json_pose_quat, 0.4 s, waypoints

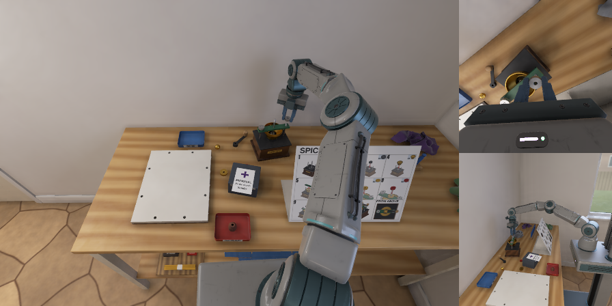R 733 -145 185, 0 0 -100, -49 -87 0, 24. Base. Head -3 49. Camera 1 146 801, 66 -3 -75, -5 -100 0
{"arm": {"position": [0.733, -0.145, 0.185], "rotation": [0.002, -0.968, 0.251, 0.000], "gripper": 0.024}, "base": [0.000, 0.000, 0.000], "head": [-0.051, 0.849]}

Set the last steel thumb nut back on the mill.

{"arm": {"position": [0.733, -0.145, 0.167], "gripper": 0.014}}
